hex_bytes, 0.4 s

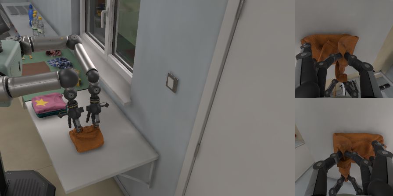R -281 1169 1339, 21 96 -20, -50 28 82, 1, tips 0 -11 144, 23 77 145, 0 8 145, -23 78 145. L -183 1169 1397, 8 96 -27, 50 -28 -82, 1, tips 0 9 145, 23 -87 141, 0 -10 146, -23 -83 143. Base. Camera 2049, 7 55 83, 99 -12 0

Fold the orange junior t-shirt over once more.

80190F87C8607CA794FFF8008008008008008008008008008008008008186C686F77C8157A9FFF800800800800800800800800800800800800800800800
